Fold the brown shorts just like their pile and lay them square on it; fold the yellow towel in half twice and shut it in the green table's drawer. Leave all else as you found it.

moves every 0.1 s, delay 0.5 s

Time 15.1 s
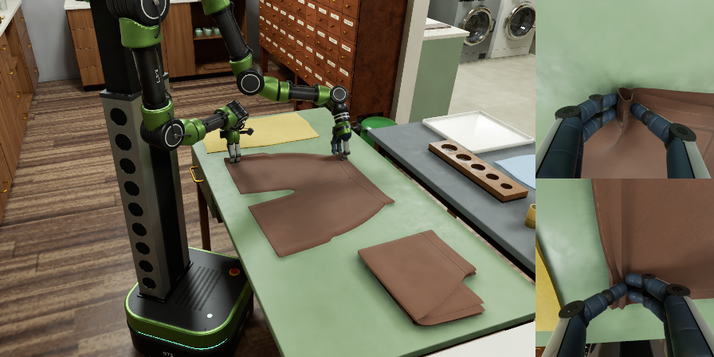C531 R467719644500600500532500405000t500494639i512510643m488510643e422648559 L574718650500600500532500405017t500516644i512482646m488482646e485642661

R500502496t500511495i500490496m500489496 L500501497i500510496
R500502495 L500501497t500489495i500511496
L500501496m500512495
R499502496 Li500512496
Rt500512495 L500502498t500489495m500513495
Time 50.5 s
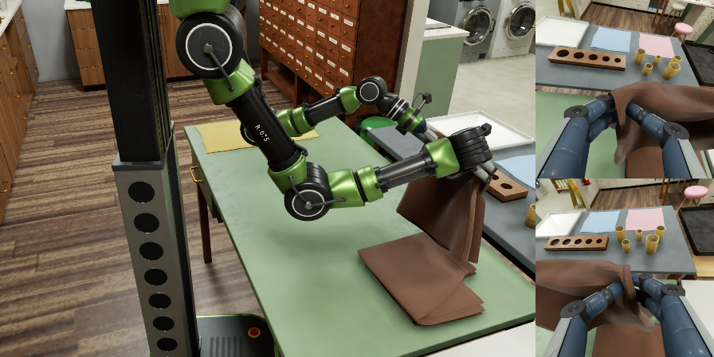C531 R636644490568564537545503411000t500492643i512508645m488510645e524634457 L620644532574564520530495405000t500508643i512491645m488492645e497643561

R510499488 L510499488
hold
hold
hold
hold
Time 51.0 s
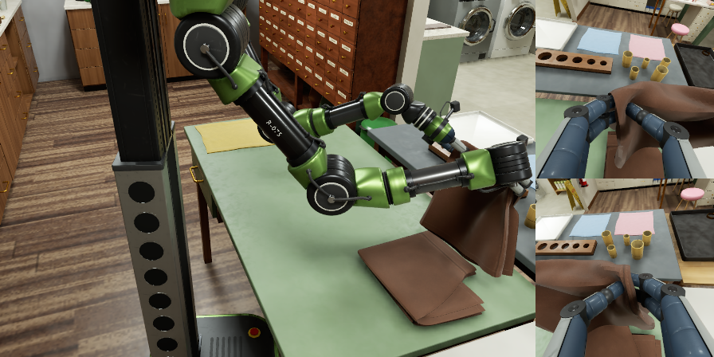C531 R648644477568564537545503411000t500492643i512508645m488510645e533627452 L632644519574564520530495405000t500508643i512491645m488492645e508638555

hold
hold
L498499502
R498498502
hold
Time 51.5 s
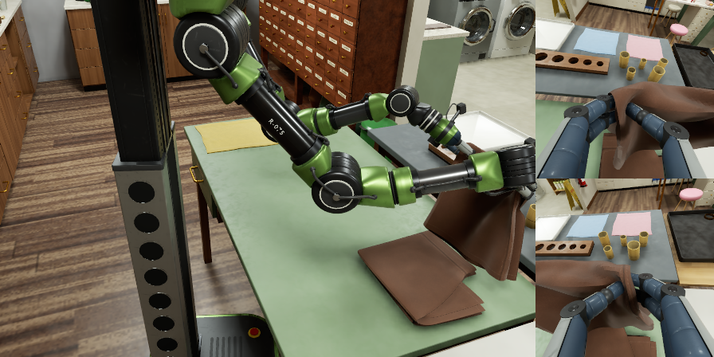C531 R650644475568564537545503411000t500492643i512508645m488510645e535625450 L634644517574564520530494405000t500508643i512491645m488492645e510637553

hold
hold
hold
L499499501
hold
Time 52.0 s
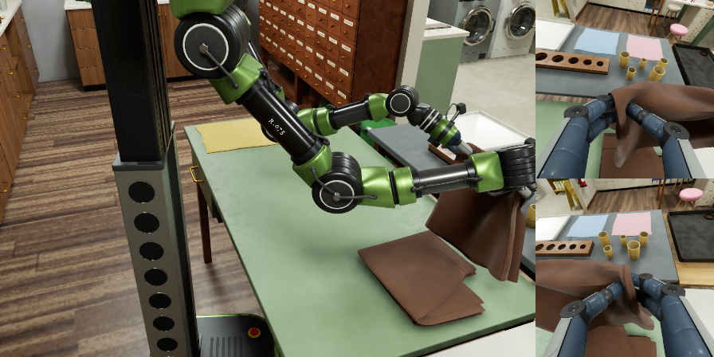C531 R650644475568564537545503411000t500492643i512508645m488510645e535625451 L634644517574564520530494405000t500508643i512491645m488492645e510637553

hold
hold
hold
hold
hold
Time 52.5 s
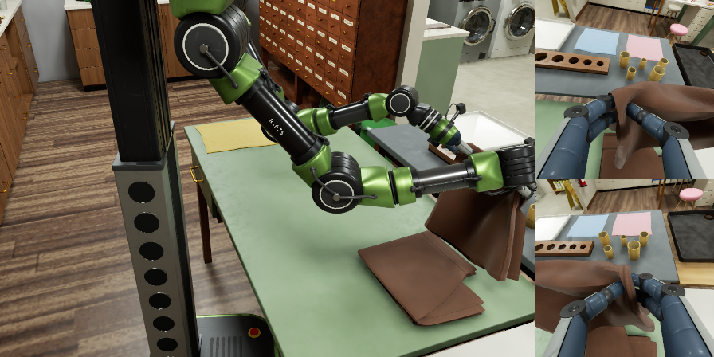C531 R650644475568564537545503411000t500492643i512508645m488510645e535625451 L634644518574564520530494405000t500508643i512491645m488492645e510637553

hold
hold
hold
hold
hold
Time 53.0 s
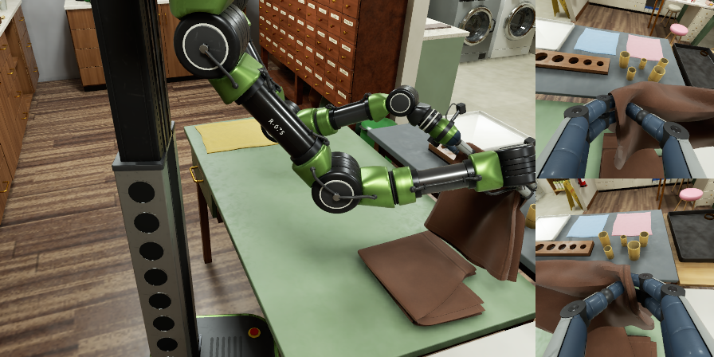C531 R650644475568564537545503411000t500492643i512508645m488510645e535625451 L634644518574564520530494405000t500508643i512491645m488492645e510637553

hold
hold
hold
hold
hold
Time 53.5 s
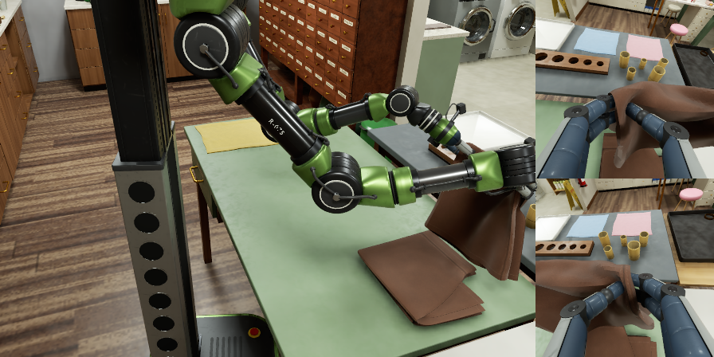C531 R650644475568564537545503411000t500492643i512508645m488510645e535625451 L634644518574564520530494405000t500508643i512491645m488492645e510637553

hold
hold
hold
hold
hold
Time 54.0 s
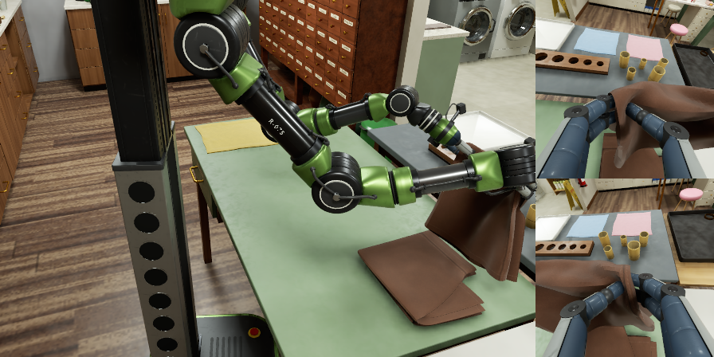C531 R650644475568564537545503411000t500492643i512508645m488510645e535625451 L634644518574564520530494405000t500508643i512491645m488492645e510637553

hold
hold
hold
hold
hold
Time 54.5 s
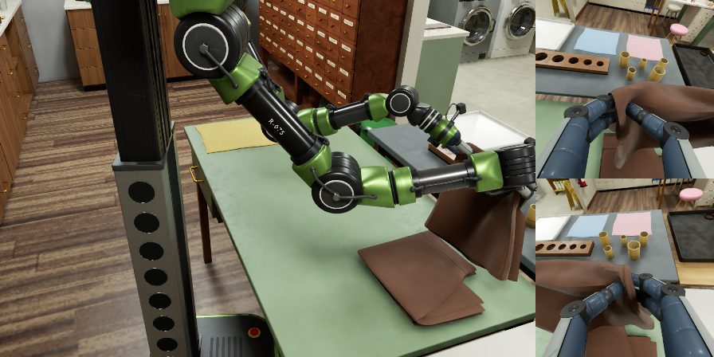C531 R650644475568564537545503411000t500492643i512508645m488510645e535625451 L634644518574564520530494405000t500508643i512491645m488492645e510637553

hold
hold
hold
R499503500500500498500 L499504500501500498500
R500509499501500496500 L500510499502500496500
R500518497502500494500 L500519497503500494500
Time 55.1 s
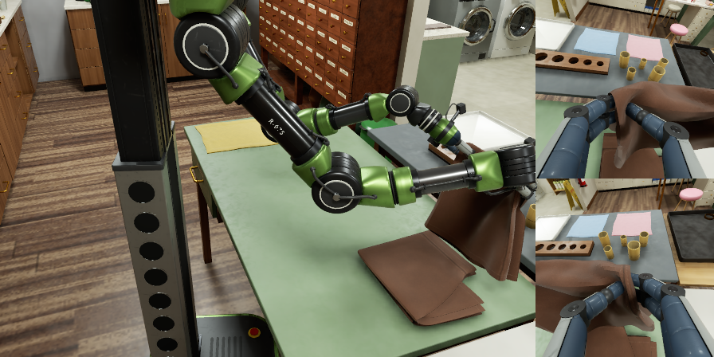C531 R650644475568564537545503411000t500492643i512508645m488510645e535625451 L634644518574564520530494405000t500508643i512491645m488492645e510637553

R500524496503500493500 L500524496503500492500
R498528496503501493500 L498528496503499492500
R495528495502501493500 L495528496502499493500
R488525494502500495500 L489526495502500494500
R482522493501500496500 L482523493
R478518492501500497500 L478519492501500497500
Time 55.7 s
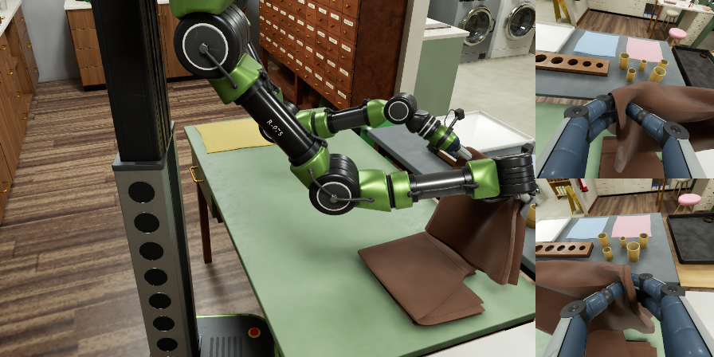C531 R651648474571560537545502411000t500492643i512508645m488510645e534626450 L635649517577560521530495405000t500508643i512491645m488492645e509638553

R475517492 L475517492501500498500
R475517492501500498500 L475517492501500498500
R475517492 L475517492501500498500
R476518493 L476518492
R476518493 L476518492
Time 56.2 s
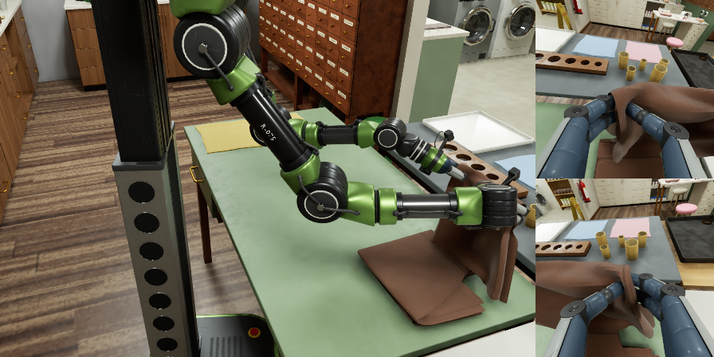C531 R646661471576552539545501411000t500492643i512508645m488509645e526632449 L630661514582552523530496405000t500508643i512491645m488492645e501641554

R476518493 L476518493
R476518492 L476518493499500501500
R476517493499500501500 L476518493
R476518493 L476518493
R476518493 L476518493500500501500
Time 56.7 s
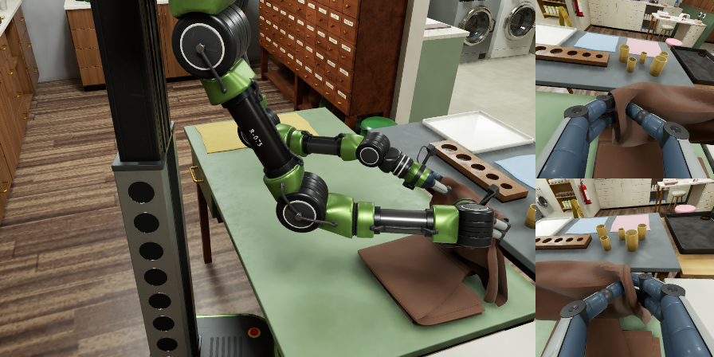C531 R637668468577551540545502411000t500492643i512508645m488509645e518637449 L621668510583550524530496405000t500508643i512491645m488492645e494643555

R476518493500500501500 L476518493
R475518493 L475518493499500501500
R476517493500500501500 L476517493499500501500
R479514494 L479514494
R484510496499500501500 L484511496
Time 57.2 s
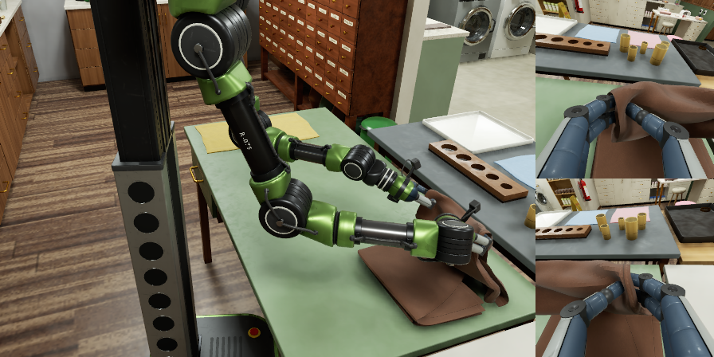C531 R627676464576552539545501411000t500492643i512508645m488509645e510641450 L611676507583551524530496405000t500508643i512491645m488492645e487645557

R490506498 L490506498
hold
hold
hold
hold
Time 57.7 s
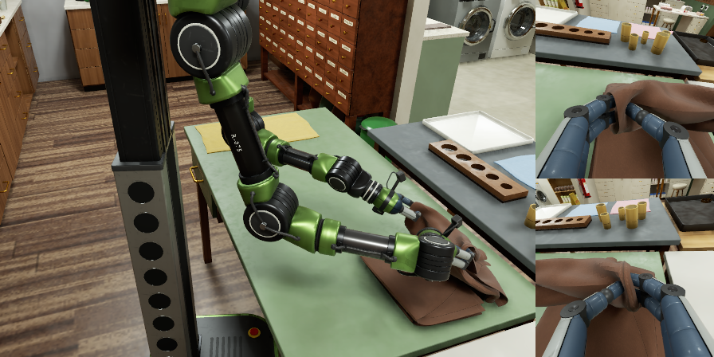C531 R617684461575553539545502411000t500492643i512508645m488509645e502643450 L602684504582552523530496405000t500508643i512492645m488492645e482646559

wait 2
R496501499 L496502499
R493505498 L493505498500500501500
R489509497500500501500 L488510497499500502500
R485512496499500502500 L485512496499500502500
R483513495 L482514495499500502500
R483514495499500502500 L482514495499500502500
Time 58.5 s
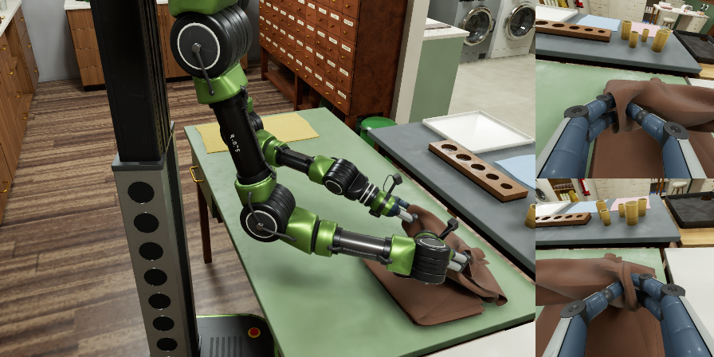C531 R616685461575553539545502411000t500492643i512508645m488509645e500644450 L600685503582553523530496405000t500508643i512492645m488492645e481647560

R482515495499500502500 L482514495499501502500
R482515495499499502500 L482515495499501502500
R482515495499499502500 L482515495499500503500m500513494
R482514495499500503500 L482515495499500503500
R482515495499500503500 L482515495499500503500
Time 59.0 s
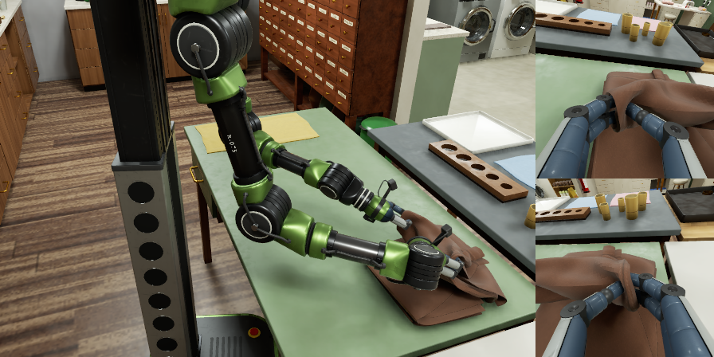C531 R611690459574555538545502411000t500492643i512508645m488509645e496645451 L595690501580555523530496405000t500508643i512492645m488492645e479647561

R482514495499500503500 L482515495499500503500
R482514495498500503500 L481514494498500503500
R482514495498500504500 L481514495498500504500
R482514495498500504500 L481514495498500504500i500513494
R482514495498500505500 L482514495498500505500
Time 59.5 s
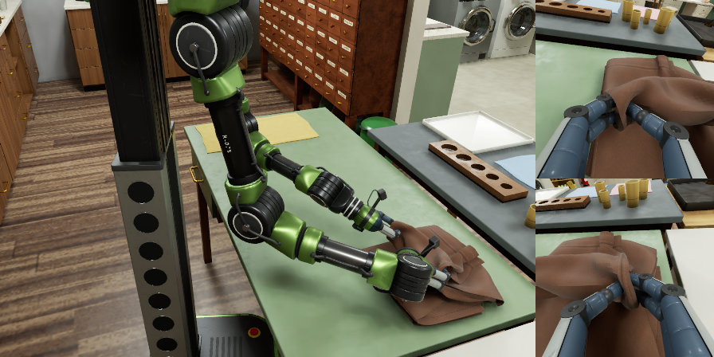C531 R604696457572558538545502411000t500492643i512508645m488509645e493646451 L588696499579558522530496405000t500508643i512492645m488492645e477647561

R485512496498500504500 L485512496
R488509497499500503500 L488509497499500503500
R492505498499500502500 L492505498499500502500
hold
hold
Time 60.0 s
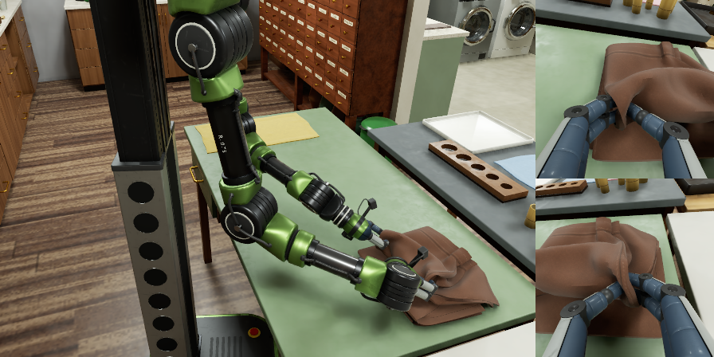C531 R597703454569562537545503411000t500492643i512508645m488509645e490646452 L581703496576562520530495405000t500508643i512492645m488492645e475647562

hold
hold
hold
hold
R499499501499500502500 L499500501499500503500
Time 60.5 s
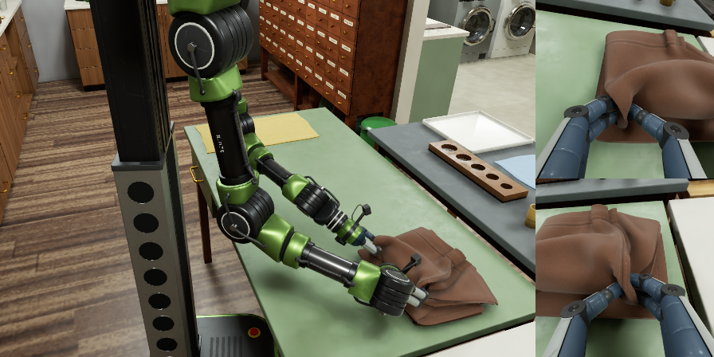C531 R592707453566566536545503411000t500492643i512508645m488509645e488647453 L576707495573566519530495405000t500508643i512492645m488492645e475647563

R499499501498500505500 L499499501498500505500
R500498501496500509500 L500499502497500509500
R500498501495500512500 L500499502496500511500
R501498501495500513500 L500499501495500513500
R501499501495500514500 L500499501494500514500
R501499501495500514500 L500499501494500514500
R500499501494500514500 L500499501494500514500
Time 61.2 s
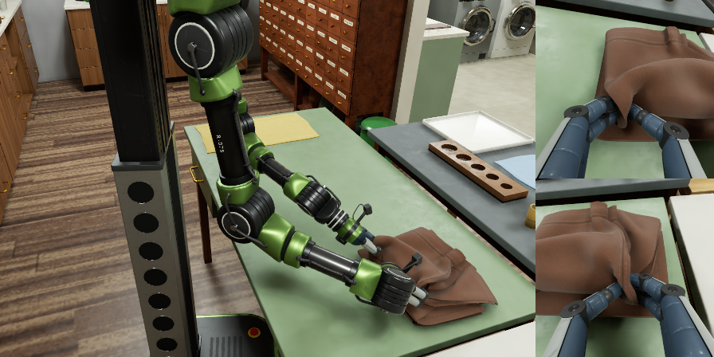C531 R592707453564568535545503411000t500492643i512508645m488509645e488647452 L576707495571568518530494405000t500508643i512492645m488492645e475647563

R500498501494500514500 L500499501494500514500
R500498501494500514500 L500499501494500514500
R501499501494500514500 L500499501494500514500
R501499501494500514500 L500499501495500514500
R501499501495500512500 L500499502496500512500
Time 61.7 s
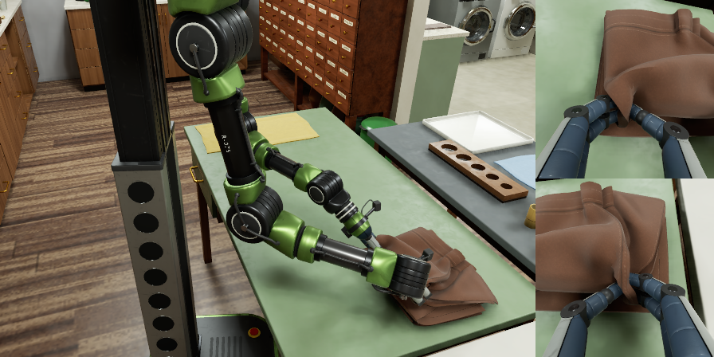C531 R593707453547583529544506410000t500492643i512508645m488509645e494645451 L577707495554583512532493405000t500508642i512492645m488492645e477647562

R500499501497500509500 L500499501497500509500
R499499501498500505500 L499500501498500506500
hold
hold
L499499501
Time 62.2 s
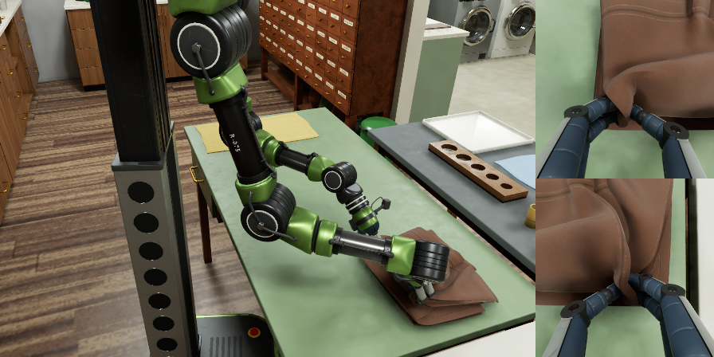C531 R593707453529593521543507410000t500492643i512508645m488509645e502643450 L577707495536593505533492406000t500508642i512492645m488492645e481647560

hold
hold
R498500500 L498500500
R496501499 L496501500
R493502498 L493502499
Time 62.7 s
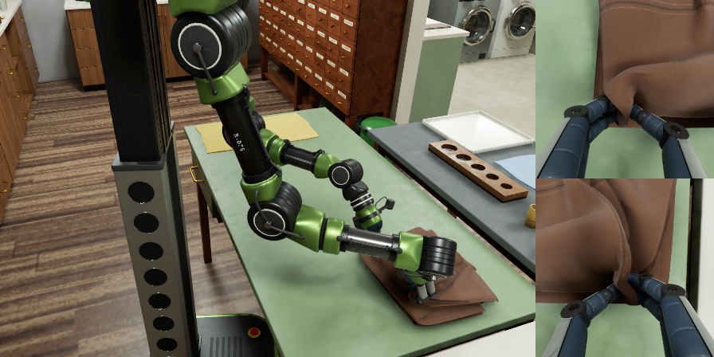C531 R593707453525595520542508410000t500492643i512508645m488509645e504643450 L577707495532595503533492406000t500508642i512492645m488492645e483646559

R491503498 L492502498
R492502498 L492502498
R493502498 L492502499
hold
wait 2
R499500499 L497501502500500500500
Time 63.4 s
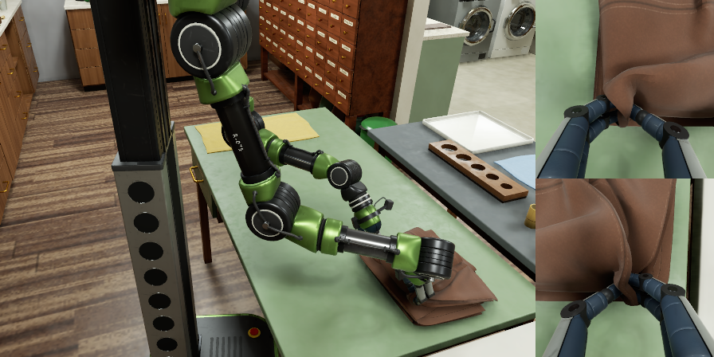C531 R591708452525595520542508410000t500492643i512508645m488509645e502643450 L575708495532595503533492406000t500508642i512492645m488492645e482647560

R499500498t500510496i500493497m500491496 L497501503t500491496i500508497m500508497
R500500496t500498500i500502500m500501499 L496501504t500502500i500498500m500498500
R500500496t500491503i500508502m500507501 L496501504t500509503i500492502m500492502
R501500496t500486503i500512502m500511501 L497501505t500513503i500488502m500488502
R501499496t500489503i500510502m500509502 L498500505i500491501
R501499497t500487501i500509501m500509501 L499499504t500513501i500491500m500491500
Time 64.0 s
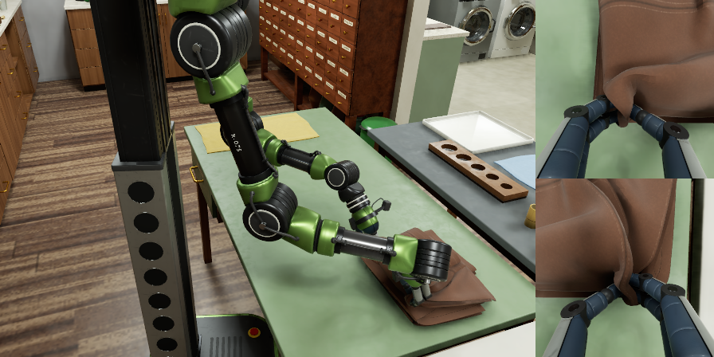C531 R590708452525595520542508410000t500492643i512508645m488509645e502644450 L574708495532595503533492406000t500508642i512492645m488492645e481647560

R501499497i500504500m500505500 L498500504i500496500m500496500
R500499497t500489500i500506500m500506500 L498500504t500512500i500494500m500495499
R500499497t500497500 L498500505t500510500i500495500m500496500
R500499497t500499500i500506500m500506500 L498499505t500510500i500494500m500495500
R501499497t500499500i500506500m500506500 L498500505t500509500i500494500m500494500
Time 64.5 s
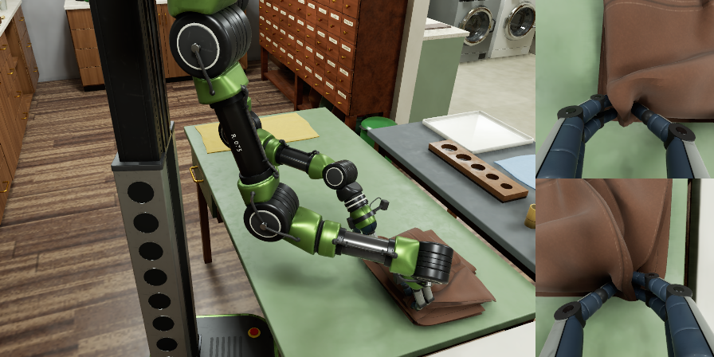C531 R590708450525595520542508410022t500480646i512519647m488518646e503643450 L573708496532595503533492406021t500520645i512482647m488481647e480647561

R501499497t500498500m500505500 L498500504i500495500m500495500
R501499497i500504500m500504500 L499499504t500506500i500494500m500494500
R500499497t500496500i500504500m500504500 L499499504
R499499496 L497499504t500502500
R494498495500500498500 L492498502500500498500t500499500
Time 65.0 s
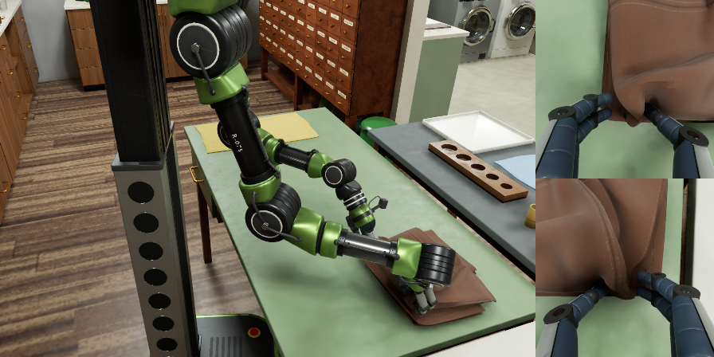C531 R591708448525595520542508410038t500471646i512525647m488525647e503643449 L573708498532595503533492406041t500533645i512475646m488475646e479647562

R488496493501500497500 L485496499501500497500t500498500
R479491491502500494500m500501500 L477491497502500494500t500497500
R474484489503500492500 L472484495503500492500t500495500
R474476489504500490500 L473477496504500490500
R479470491504500490500 L477471496504500489500
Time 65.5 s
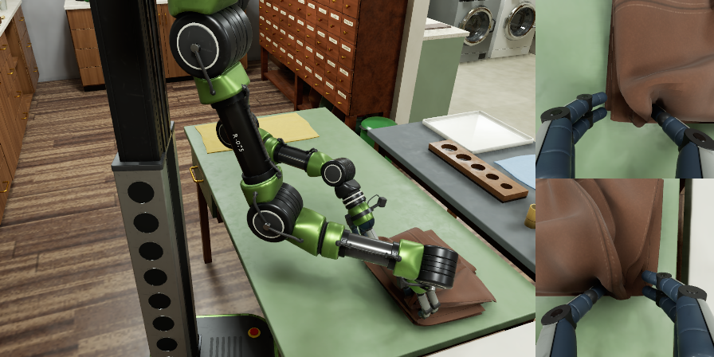C531 R591708447525595520542508410048t500467646i512532647m488532647e504643448 L572708499532595503533492406056t500540645i512467647m488468646e478647563

R484467493504500490500 L482467497504500490500t500498500
R488465495504500490500 L486465498504500490500
R493464497504500490500 L492463500504499490500
R497463499504500489500 L497463501504499489500
R503464502505500488500 L503463502505500488500
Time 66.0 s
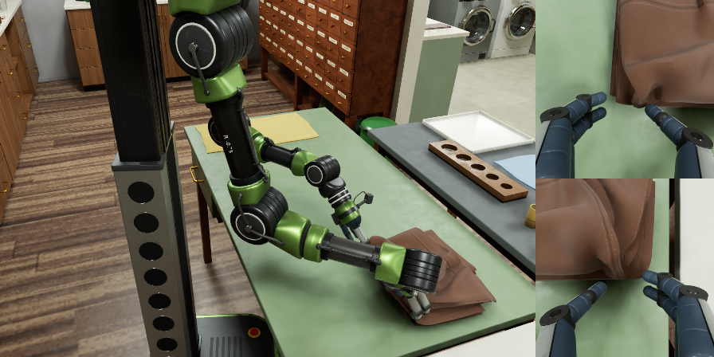C531 R584703442534591523543507410050t500466646i512532647m488533647e494645450 L564704498540591506533492406052t500536645i512467647m488468646e470648568

R508464504505500487500 L508465503505500487500
R513466505505500488500 L513466505505500488500
R515468506504500489500 L515468506504500489500
R514473506504500491500 L515473506504500491500
R512480505503500493500 L512480505503500493500
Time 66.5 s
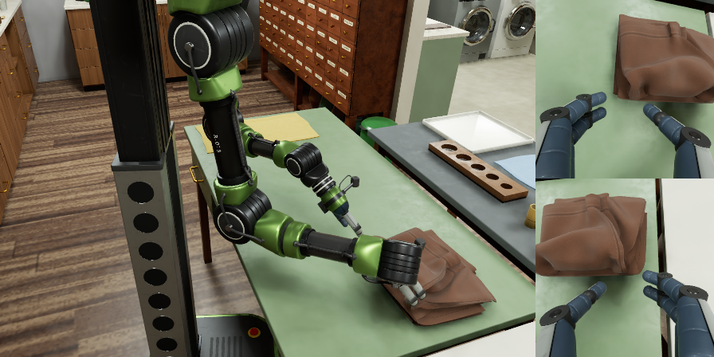C531 R579688440547584528544505410050t500466646i512532647m488533647e486647452 L559688497554583512532493406050t500534645i512467647m488468646e466648572

R507487503 L507488504
hold
L500498501500500499500
R499499501
hold
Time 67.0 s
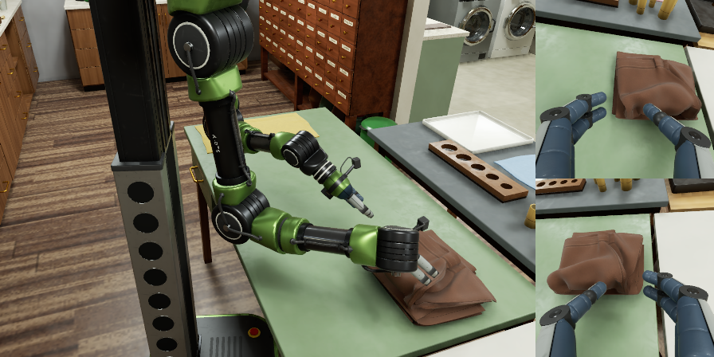C531 R585674442560573533544504410050t500466646i512532647m488533647e486647452 L565674499567572517531494405050t500534645i512467647m488468646e467648572

hold
hold
R499503504 L500503499500500501500
R499508507499501502500 L502508497500499503500
R498515511497502504500 L504514493500499505500
R499519514496502506500 L506519491499499506500
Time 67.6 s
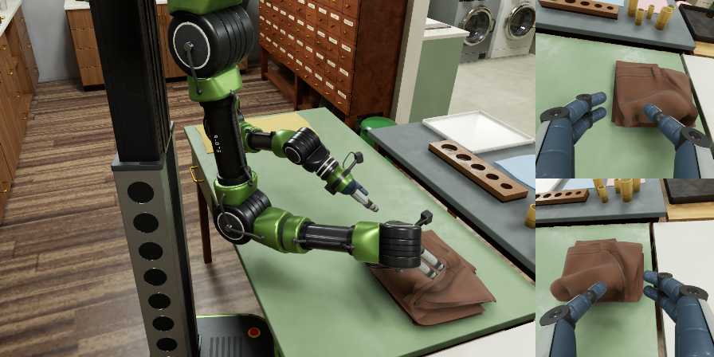C531 R587671443563570534544504410050t500466646i512532647m488533647e487647452 L567671500570569518530494405050t500534645i512467647m488468646e467648571

R499522516496503506500 L508521490499499507500
R499523516496503507500 L508523490499498509500
R499523516496503507500 L508523490499498510500
R500523516495503508500 L508523491499498510500
R502524515495504509500 L508523493499498511500
R503524514494504510500 L509524494498499511500
